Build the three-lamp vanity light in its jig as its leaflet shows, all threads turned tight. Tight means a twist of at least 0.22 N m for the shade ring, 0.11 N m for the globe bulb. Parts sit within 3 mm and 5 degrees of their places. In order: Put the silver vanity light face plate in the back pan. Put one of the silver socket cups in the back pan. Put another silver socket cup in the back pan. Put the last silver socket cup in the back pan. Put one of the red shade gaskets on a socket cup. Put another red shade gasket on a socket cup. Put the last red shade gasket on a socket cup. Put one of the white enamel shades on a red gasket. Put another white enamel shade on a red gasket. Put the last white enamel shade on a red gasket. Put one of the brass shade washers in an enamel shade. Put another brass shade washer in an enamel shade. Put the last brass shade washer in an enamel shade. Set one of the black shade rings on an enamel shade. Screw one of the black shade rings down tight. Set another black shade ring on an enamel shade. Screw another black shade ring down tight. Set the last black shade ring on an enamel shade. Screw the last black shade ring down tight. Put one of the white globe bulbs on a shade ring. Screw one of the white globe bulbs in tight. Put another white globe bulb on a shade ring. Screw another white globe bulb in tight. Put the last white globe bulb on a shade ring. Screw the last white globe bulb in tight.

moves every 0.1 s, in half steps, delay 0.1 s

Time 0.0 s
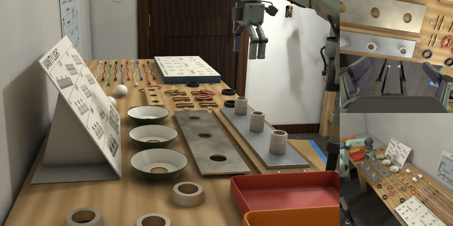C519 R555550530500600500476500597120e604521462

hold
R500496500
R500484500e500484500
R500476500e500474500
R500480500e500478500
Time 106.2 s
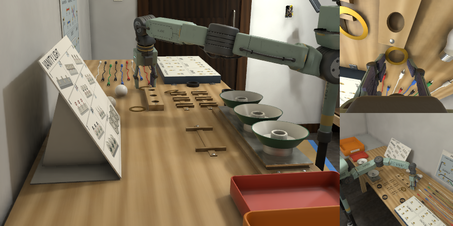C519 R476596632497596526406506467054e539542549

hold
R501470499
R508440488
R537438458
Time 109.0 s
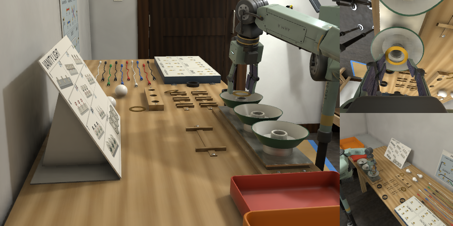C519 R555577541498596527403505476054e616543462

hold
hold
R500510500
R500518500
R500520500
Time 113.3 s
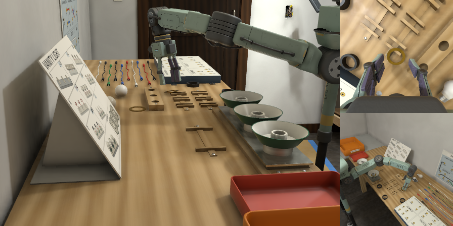C519 R501590623517598487428503430063e542534556

hold
hold
hold
R503512497509498511500
R507526493517498519500
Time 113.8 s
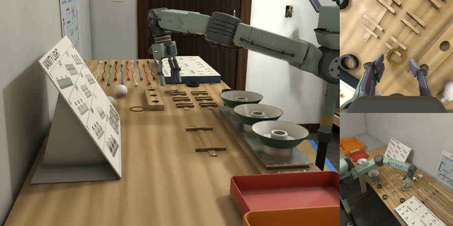C519 R501591623517598487428503430063e541534556

R510530490520500519500
R508526494519500515500
R504522498
R503518500
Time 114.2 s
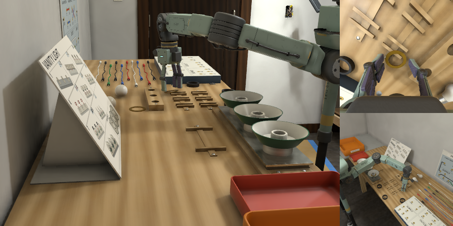C519 R503596621504600500428502430063e542534541

R501512501
R500506500
hold
R500500500500500500490
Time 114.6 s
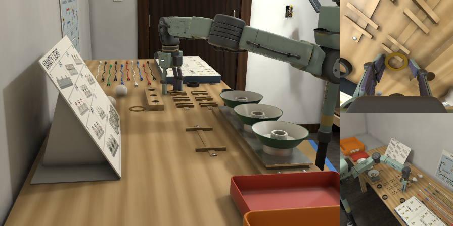C519 R503599621503600501428503430063e542535540

hold
hold
hold
hold
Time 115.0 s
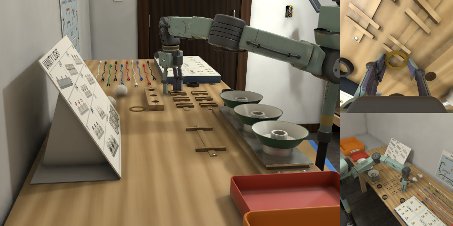C519 R503599622503600502428503430056e542535540

hold
R496502496499500501496
R497494494
R498486496
R500488500
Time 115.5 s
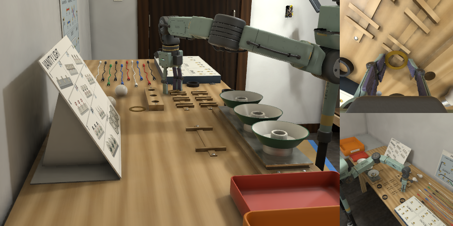C519 R503598621503600501428503430055e542534540

hold
R500498500
hold
hold
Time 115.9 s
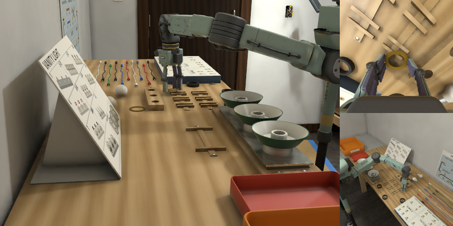C519 R503597621503600501428503430055e542534540

hold
R500470497
R505442489
R524440451501508501500
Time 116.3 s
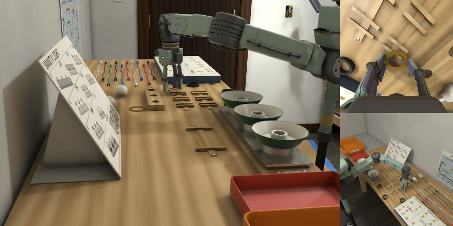C519 R503594621503600501428503430055e542533539

R543456411503516503500e526494395
R551466388506518503500e534508372
R554470385504518501500
R554472388504520501500
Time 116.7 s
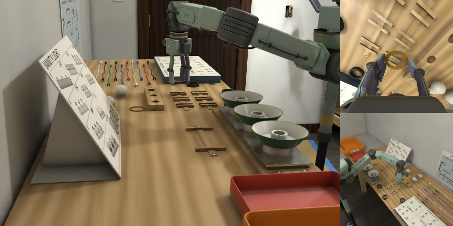C519 R510584605500600504422502437055e548530521

R555472387504520501500
R555474387504520501500
R555474387503520503500
R554472388501518501500
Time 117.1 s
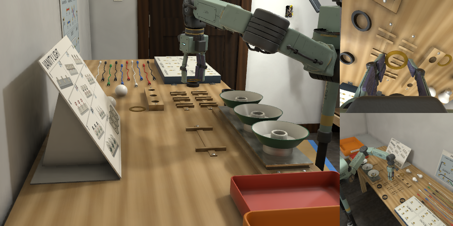C519 R522578581498600508414502449055e562529496

R554472388503518500500e594512413
R557476385504520501500e604520417
R557478385504520501500
R557484383504520501500e610536434
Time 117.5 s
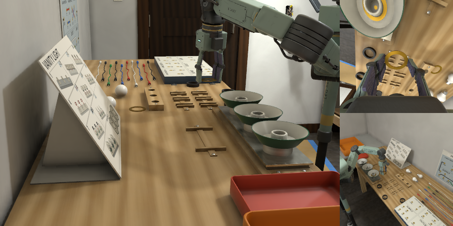C519 R533572558497599511408501461055e582532477

R555488384504520501500e626518443
R555498387504520501500e632510457
R557506385506520500500e639506470
R551512394504518498500e630502483
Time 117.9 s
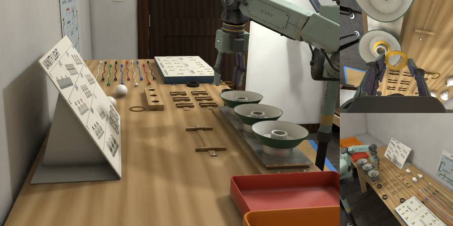C519 R545569533496599515403500475055e609538464

R547514401503516500500e612506493
R543514411503516500500e592516496
R538514426503514500500e576506504
R527520443503510500500e560506504
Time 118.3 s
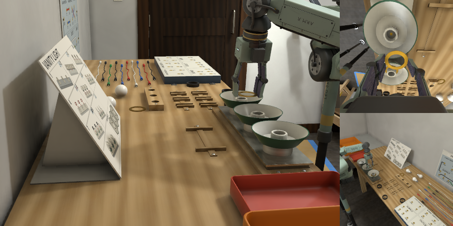C519 R555572512498598519401501487055e633540462

R517524459501506501500
R511524474
R504520487
R500512497499500499500
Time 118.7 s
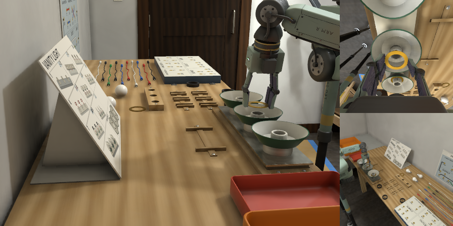C519 R560577502498598521400500493055e643543462

R500508500
hold
hold
hold
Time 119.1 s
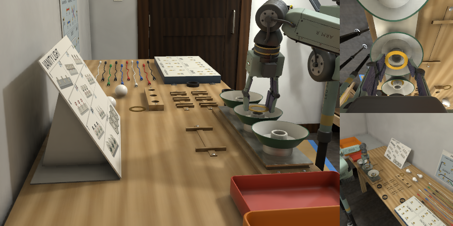C519 R560578502499598520400501493055e643544462

R500508500
R501518499
R501522499
R500522500499500499500
R499518501491500497500
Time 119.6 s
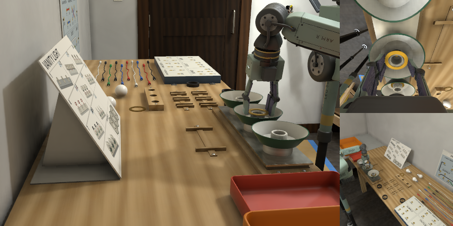C519 R560582502499598520400501493055e643546462

R500516503484500496500
R500510503486500498500
R499506501490500499500
R500502500
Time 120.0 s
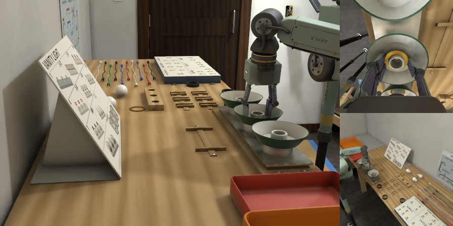C519 R560585502501599512400502493055e641544462

hold
hold
R500500500500500500510
R500500500500500500505
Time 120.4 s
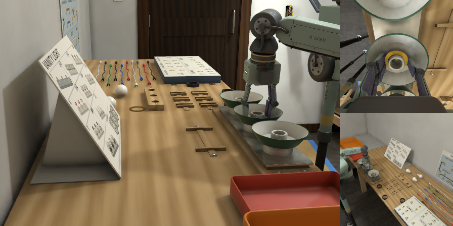C519 R560585502501599510400502493055e641543462

hold
hold
hold
hold
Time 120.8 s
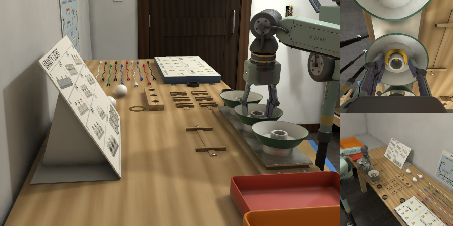C519 R560585502501599510400502493060e641543462

R492470506500500500504
R481442515500496500500
R451438537501480501500
R421448557502464504500
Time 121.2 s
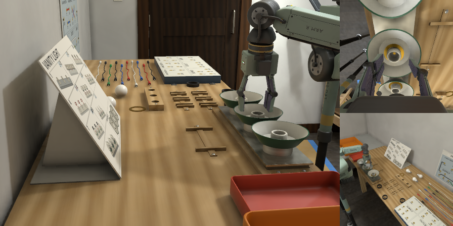C519 R557577504501599510401502490064e638539462

R403462570502458504500
R397476576502456504500
R396494578503456506500e387478523
R396508578503456506500e387500523
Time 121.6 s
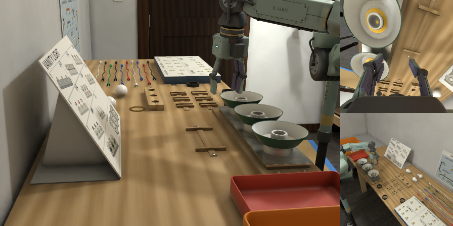C519 R537570519495599510408500460064e619526466

R396520575506456506500e385520525
R396524575506458506500e392514532
R397528576506458506500e402502542
R397528576504458507500e404512546
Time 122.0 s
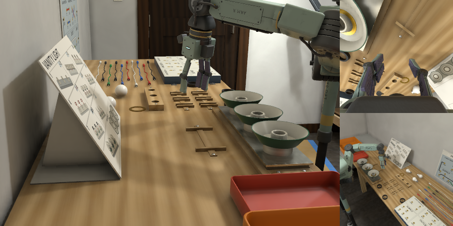C519 R515574536489599511425500434064e594528472

R396530575507456507500e399530551
R399530572509458505500e409524555
R401528572509460505500e419512561
R408526567507462507500e429508563
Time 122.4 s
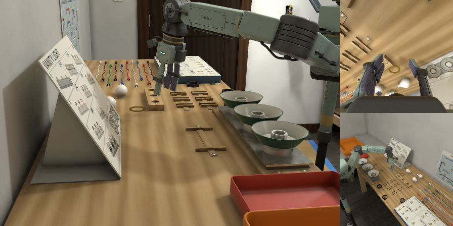C519 R493580552483598512449502414064e573531484

R418524557506466506500
R429524548506472506500
R447528535504478504500
R461530526503484503500
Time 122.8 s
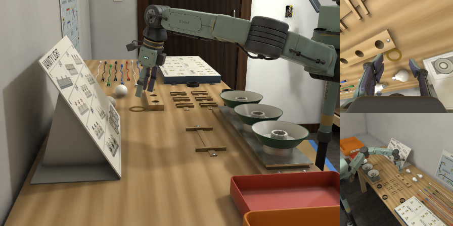C519 R477585564478597512470505405064e560533497

R475528515
R489522506
R496514502
R499508501
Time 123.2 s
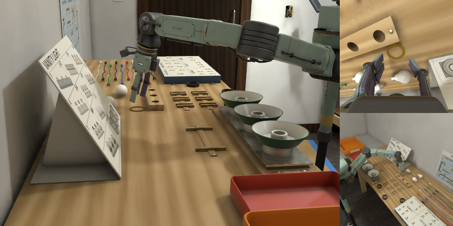C519 R472590566477597511475505403064e556536501

hold
hold
hold
R494518503501500501500
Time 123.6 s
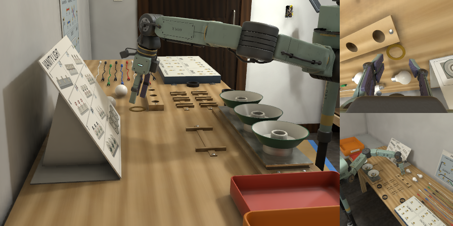C519 R472591567477597511475505403064e556536501

R489534509
R489540509
R493530504
R499520501
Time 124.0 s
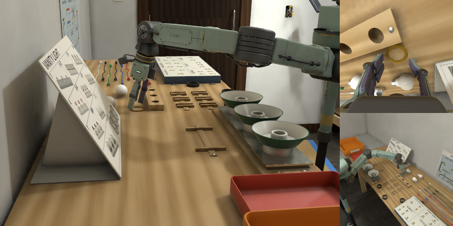C519 R470597568476596512474506403064e554539502

R500512500
hold
hold
R500506500500500500488
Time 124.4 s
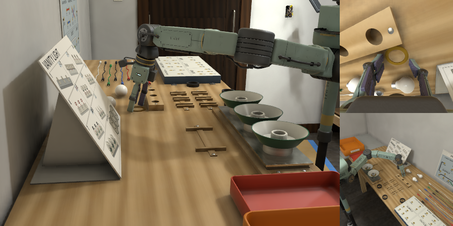C519 R470598568476596512475505403064e554540502

hold
hold
hold
R498506496
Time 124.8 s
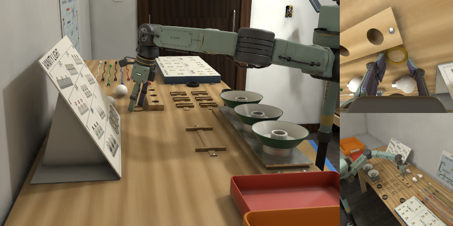C519 R470598568476596512475505403054e554540502

R500494497
R500484497
R499484499
hold
